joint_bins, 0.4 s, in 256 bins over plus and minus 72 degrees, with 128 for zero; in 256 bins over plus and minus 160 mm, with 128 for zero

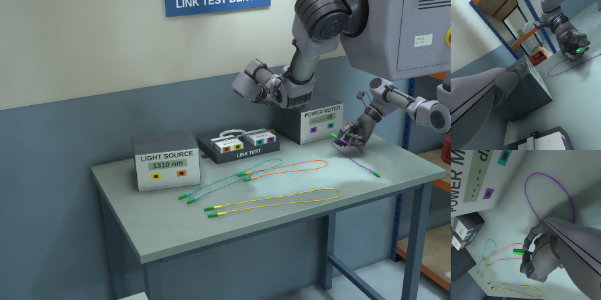R joints 0 5 95 54 -90 77, 403 -105 71, -13 99 -9, 26 -6 -96, 0, tips 15 38 108, 22 56 110, 5 45 63, -12 43 56, -28 40 51. L joints 37 -11 55 43 -79 -79, 588 5 96, 4 -26 -96, -15 95 -27, 29, tips 55 -104 74, 30 -143 97, 5 -153 102, -20 -145 98, -44 -121 87. Torso joints 606. Base. Camera -1002 926 789, 84 -37 -40, -41 -91 -3

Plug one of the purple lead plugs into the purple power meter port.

134 127 119 130 135 175 0 128 128 128 128 128 128 128 128 128 128 128 128 128 128 128 129 129 119 130 134 122 78 128 128 128 128 128 128 128 128 128 128 126 126 129 129 129 128 128 128 128
